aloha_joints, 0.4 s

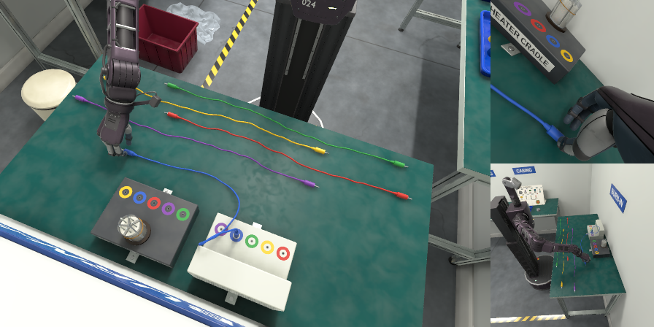R joints 93 65 -123 81 64 -30 45, 550 -419 35, 0 -6 -100, 99 -14 0, 17, tips 13 24 104, 19 54 105, 5 54 105, -8 34 55, -18 33 50. Torso joints 639. Base. Camera 848 -58 713, -44 -5 -90, -23 97 6
[1.615, 1.133, -2.141, 1.407, 1.114, -0.522, 0.779, 0.21, 0.013, 0.024, 0.104, 0.019, 0.054, 0.105, 0.005, 0.054, 0.105, -0.008, 0.034, 0.055, -0.018, 0.033, 0.050, 0.639, 0.000, 0.000, 0.000]

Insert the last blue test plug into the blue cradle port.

[1.539, 1.096, -2.128, 1.368, 1.050, -0.481, 0.859, 0.22, 0.013, 0.025, 0.104, 0.019, 0.054, 0.105, 0.005, 0.054, 0.105, -0.008, 0.034, 0.055, -0.018, 0.033, 0.050, 0.639, 0.000, 0.000, 0.000]
